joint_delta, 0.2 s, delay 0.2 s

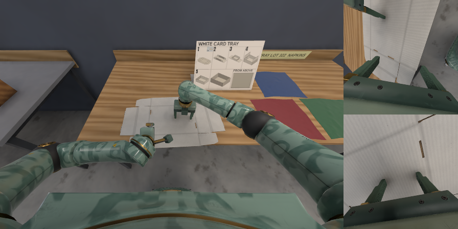R joints 62 11 -70 68 87 -106 89, 520 -67 15, 0 0 -100, -7 -100 0, 80. L joints 44 31 -82 132 53 -128 40, 361 94 73, 56 0 -83, -83 0 -56, 110. Torso joints 345. Base. Head 0 54. Camera 136 0 571, 58 0 -81, 0 -100 0

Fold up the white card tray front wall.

R494508498517499499514500 L472506454517402493523500 B500500500
